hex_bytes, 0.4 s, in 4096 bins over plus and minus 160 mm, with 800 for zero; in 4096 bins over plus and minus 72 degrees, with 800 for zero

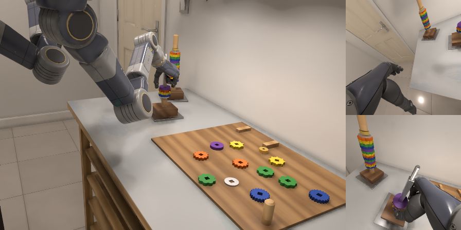R -13 366 1257, -14 93 35, 93 0 36, 37, tips 15 11 125, 15 82 126, 6 44 71, -10 40 62, -22 40 57. L -411 261 1269, 0 100 0, -41 0 -91, 96, tips 15 12 123, 21 -106 124, 4 -106 125, -13 -107 122, -28 -104 102. Base. Camera 501, 2 37 93, 100 -5 0

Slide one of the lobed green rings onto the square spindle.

6FD80576C80080080096D7F17E07FF8008168008008008008017FA8207FE7FB817800800800800800800000800800800800800800800800800800800800800800800800800800
